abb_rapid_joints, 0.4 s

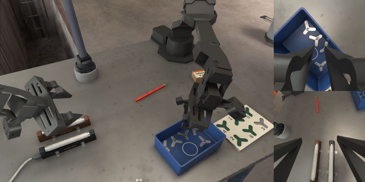R joints 32 4 109 50 66 106, 313 -142 168, -24 68 -70, 96 4 -29, 66. L joints 34 44 49 13 91 80, 480 130 93, -17 -15 -97, -72 70 2, 19. Camera 740 -198 598, -62 38 -69, 52 85 0
T_ROB_R: MoveAbsJ [32.3,3.7,108.5,50.1,65.7,105.9], vmax, fine, tool0;
T_ROB_R: g_MoveTo 66.0;
T_ROB_L: MoveAbsJ [34.2,43.8,48.6,12.7,91.0,80.0], vmax, fine, tool0;
T_ROB_L: g_MoveTo 18.9;

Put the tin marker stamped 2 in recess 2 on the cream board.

T_ROB_L: MoveAbsJ [34.4,44.7,47.9,12.8,90.7,79.5], vmax, fine, tool0;
